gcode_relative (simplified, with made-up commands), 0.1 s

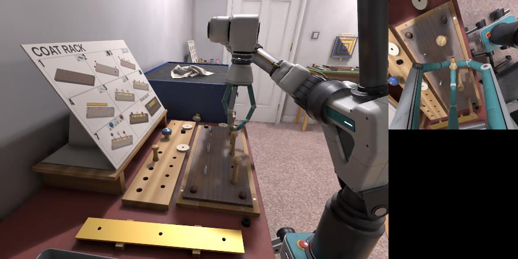R 416 -121 85, 0 1 -100, -54 84 1, 15, tips 0 -14 198, 12 8 199, -12 7 199. Base. Camera 551 505 362, 0 -91 -42, -100 -1 3

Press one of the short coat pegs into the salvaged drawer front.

G91 G1 X0.0 Y0.0 Z-2.0 A0.0 B0.0 C0.0 S14.2
